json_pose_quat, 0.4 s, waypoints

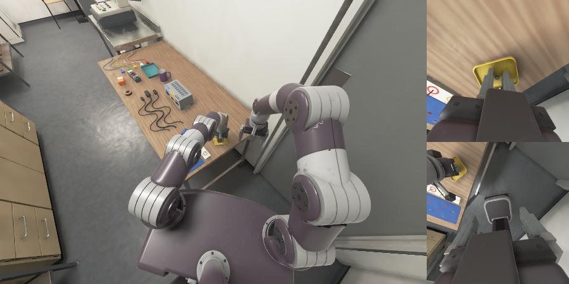R 457 -66 269, 0 0 -100, 0 -100 0, 94. L 586 104 18, 3 0 -100, -7 -100 0, 21. Camera 11 16 906, 52 12 -85, 23 -97 0
{"right": {"position": [0.457, -0.066, 0.269], "rotation": [0.000, 1.000, 0.000, -0.001], "gripper": 0.094}, "left": {"position": [0.586, 0.104, 0.018], "rotation": [0.000, -0.999, 0.034, -0.016], "gripper": 0.021}}

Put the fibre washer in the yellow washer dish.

{"right": {"position": [0.458, -0.066, 0.269]}, "left": {"position": [0.585, 0.104, 0.026], "rotation": [0.000, -0.999, 0.034, -0.017], "gripper": 0.022}}
